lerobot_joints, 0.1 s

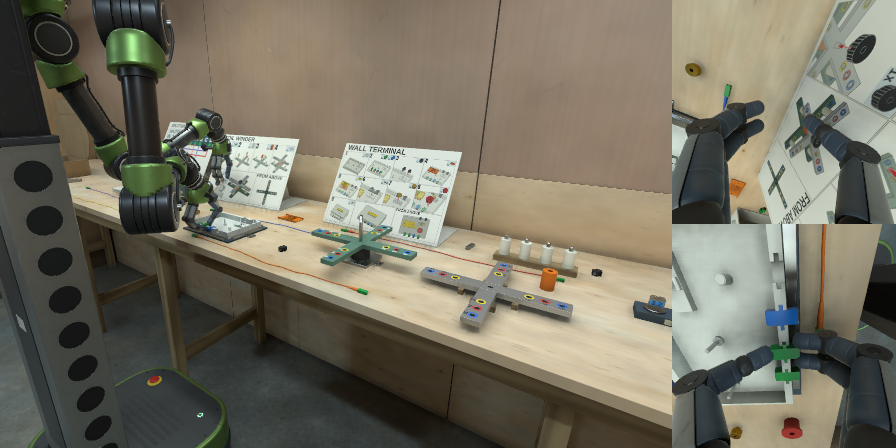R joints -49 -22 125 -31 -75 -131, 314 -40 19, 3 0 -100, -100 -1 -3, 19, tips 0 -19 128, 12 17 129, -12 18 129. L joints -6 15 104 -16 -84 -157, 593 199 115, -3 -1 -100, 93 35 -3, 43, tips 0 30 146, 12 -30 147, -12 -30 147. Torso joints 637. Base. Camera -371 -1030 412, 78 54 -32, 57 -82 0
{"right_j1.pos": -49.0, "right_j2.pos": -21.8, "right_j3.pos": 125.4, "right_j4.pos": -30.9, "right_j5.pos": -75.4, "right_j6.pos": -131.3, "right_grip.pos": 15, "right_thumb_x.pos": 0.0, "right_thumb_y.pos": -18.8, "right_thumb_z.pos": 127.6, "right_index_x.pos": 11.5, "right_index_y.pos": 16.9, "right_index_z.pos": 129.2, "right_middle_x.pos": -11.5, "right_middle_y.pos": 17.6, "right_middle_z.pos": 129.3, "left_j1.pos": -5.8, "left_j2.pos": 15.5, "left_j3.pos": 103.7, "left_j4.pos": -16.3, "left_j5.pos": -84.1, "left_j6.pos": -157.0, "left_grip.pos": 34, "left_thumb_x.pos": 0.0, "left_thumb_y.pos": 30.5, "left_thumb_z.pos": 145.5, "left_index_x.pos": 11.5, "left_index_y.pos": -29.6, "left_index_z.pos": 146.8, "left_middle_x.pos": -11.5, "left_middle_y.pos": -29.6, "left_middle_z.pos": 146.7, "t1.pos": 636.9, "forward.pos": 0.0, "left.pos": 0.0, "turn_left.pos": 0.0}

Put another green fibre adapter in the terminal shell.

{"right_j1.pos": -49.1, "right_j2.pos": -21.6, "right_j3.pos": 125.5, "right_j4.pos": -30.8, "right_j5.pos": -75.9, "right_j6.pos": -131.5, "right_grip.pos": 3, "right_thumb_x.pos": 0.0, "right_thumb_y.pos": -12.8, "right_thumb_z.pos": 125.4, "right_index_x.pos": 11.5, "right_index_y.pos": 12.7, "right_index_z.pos": 128.2, "right_middle_x.pos": -11.5, "right_middle_y.pos": 13.3, "right_middle_z.pos": 128.2, "left_j1.pos": -5.8, "left_j2.pos": 15.5, "left_j3.pos": 103.7, "left_j4.pos": -16.3, "left_j5.pos": -84.1, "left_j6.pos": -157.0, "left_grip.pos": 34, "left_thumb_x.pos": 0.0, "left_thumb_y.pos": 30.5, "left_thumb_z.pos": 145.5, "left_index_x.pos": 11.5, "left_index_y.pos": -29.6, "left_index_z.pos": 146.8, "left_middle_x.pos": -11.5, "left_middle_y.pos": -29.6, "left_middle_z.pos": 146.7, "t1.pos": 636.5, "forward.pos": 0.0, "left.pos": 0.0, "turn_left.pos": 0.0}
